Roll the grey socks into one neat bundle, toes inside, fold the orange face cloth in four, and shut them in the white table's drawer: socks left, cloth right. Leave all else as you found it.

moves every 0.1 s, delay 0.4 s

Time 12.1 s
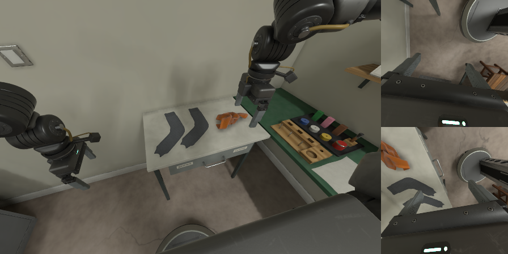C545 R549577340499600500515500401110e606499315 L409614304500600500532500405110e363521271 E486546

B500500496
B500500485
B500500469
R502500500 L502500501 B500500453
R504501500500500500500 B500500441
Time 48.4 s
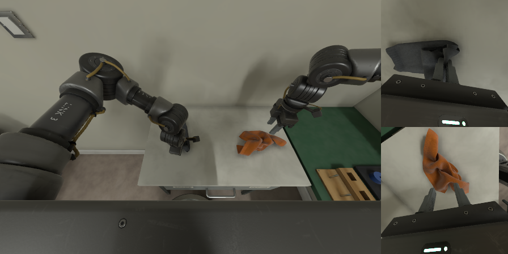C555 R592623334500600500483500402045e636532299 L488655327505597525481526405008e437557334 E500555

L497493520475493500500
L497503527474494499500
L496507527474494499500
L497512523474494500500
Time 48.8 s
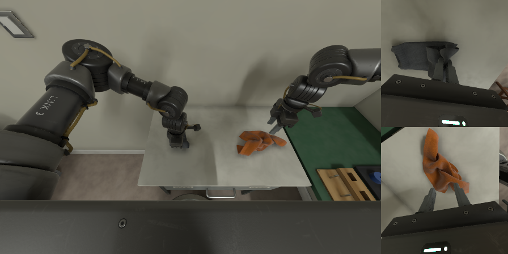C555 R592622334500600500483500402045e636532298 L487645327501600505494505400008e434548333 E500555

L498514519475495500533e548519497
L500510512484496499500e537513497
L501503507
hold
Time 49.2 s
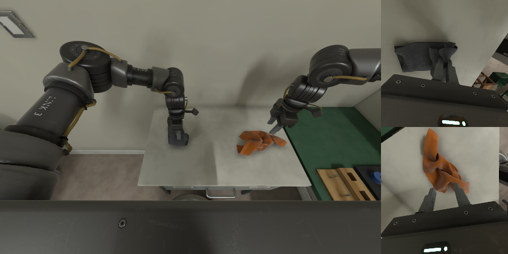C555 R592622334500600500483500402045e636531298 L486645335502596471503471404008e434551333 E500555

hold
hold
L500498500502500501523
L500486501513501502500
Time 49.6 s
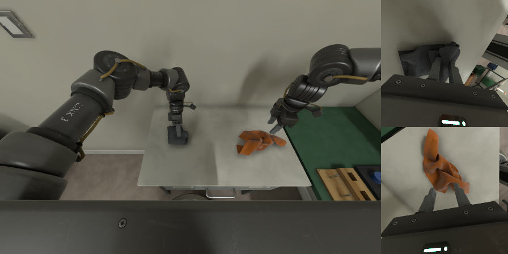C555 R592623334500600500483500402045e635531298 L485648341505586450508450414028e446556333 E500555

L499471501525501503500
L500467492532500502500
L502475477533500502500
L503484472527500501500
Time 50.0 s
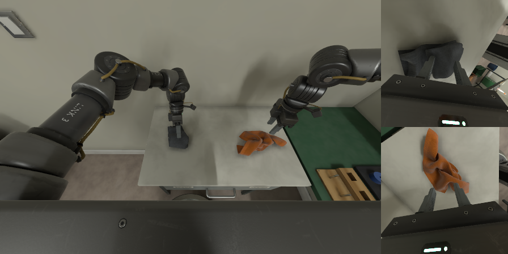C555 R592623334500600500483500402045e636532298 L485649341504587451508451413055e446556333 E500555

L503491482516500501500
hold
L500501499
hold
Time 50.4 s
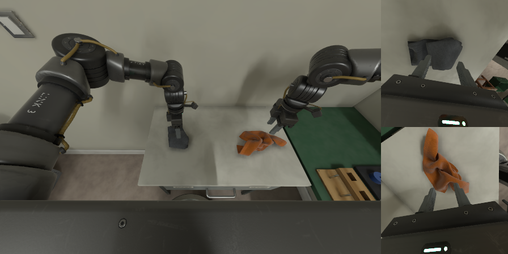C555 R592622334500600500483500402045e637532299 L486638338501599486509486401064e432545333 E500555

hold
L497512496506504500500
L495524493513508500500
L492532491518510500500
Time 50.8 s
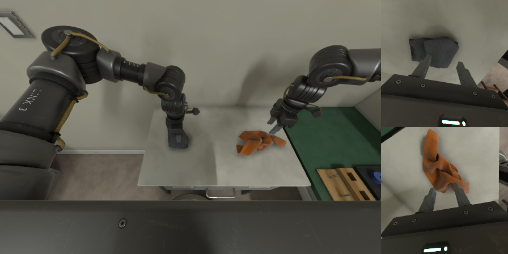C555 R592623334500600500483500402045e636532298 L486636333500600501509501400064e430542333 E500555

L493530493518509500500
L495530497512507500500
L498529500506504500493
L499522502502501500500
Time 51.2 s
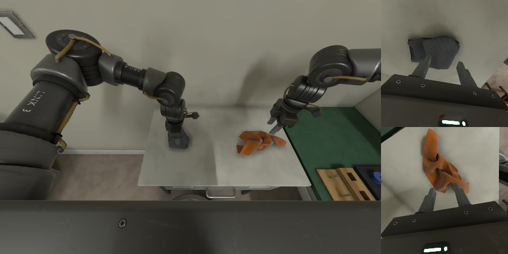C555 R592623334500600500483500402045e636532299 L485641332500600508504508400064e431545333 E500555

L499512501501500500460
L499503500500500500460
L499501499499500500490
L500502499499500500490
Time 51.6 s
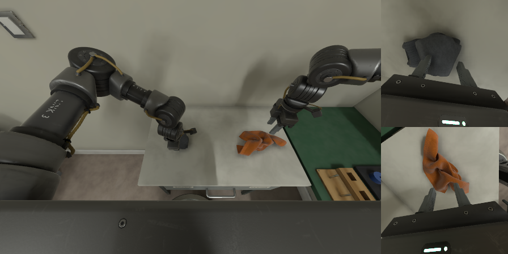C555 R592623334500600500483500402045e636532299 L483652331502597525494525403064e434555334 E500555

L499503499499500500490
L499503499499500500490
L499502500499500500490
L500503499499500501490
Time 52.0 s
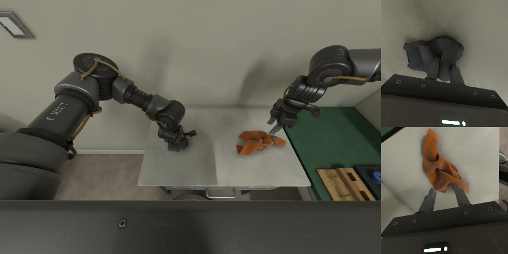C555 R592623334500600500483500402045e636532299 L483655331502596527494527404021e433557334 E500555

L499503499499500501490
L499502500499500500491
L499503499499499500494
L499503499499499500493
